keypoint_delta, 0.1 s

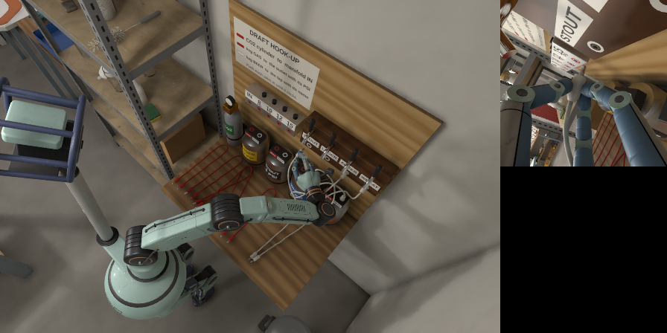R 198 1077 649, -24 3 97, 4 100 -2, 6, tips 0 -23 145, 6 1 147, -3 2 146. Base. Camera 1444, 0 87 49, 100 0 0

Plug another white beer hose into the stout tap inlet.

R500500500500483500501517499t500521490i468485473m528484475 B500500500
